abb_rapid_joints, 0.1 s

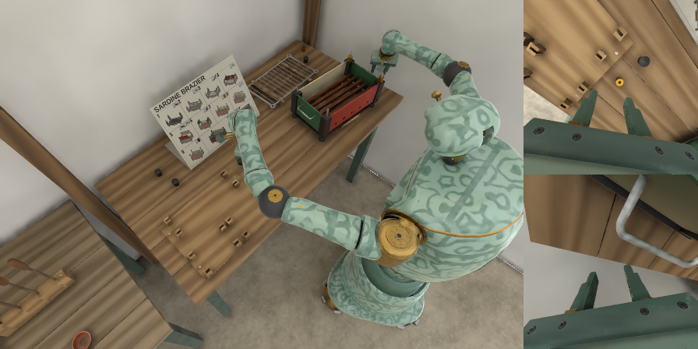R joints 81 63 -68 64 97 -98 -90, 565 -586 884, 14 -22 -97, 86 50 1, 44. L joints 102 27 -88 60 127 -114 -79, 636 223 955, 0 0 -100, 50 -87 0, 44. Torso joints 261. Base. Camera 127 638 1912, 38 -36 -85, -73 -68 -4
T_ROB_R: MoveAbsJ [80.6,62.7,-67.5,63.7,97.2,-98.1,-90.1], vmax, fine, tool0;
T_ROB_R: g_MoveTo 43.9;
T_ROB_L: MoveAbsJ [102.3,26.9,-87.5,60.3,127.3,-114.3,-78.8], vmax, fine, tool0;
T_ROB_L: g_MoveTo 43.9;
Set_torso [260.9];
Set_base [0.0,0.0,0.0];

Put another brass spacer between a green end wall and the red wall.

T_ROB_R: MoveAbsJ [80.6,62.4,-67.5,62.9,97.1,-97.9,-90.6], vmax, fine, tool0;
T_ROB_L: MoveAbsJ [102.3,26.5,-87.6,59.8,127.2,-114.4,-78.8], vmax, fine, tool0;
Set_base [2.0,-5.1,0.4];
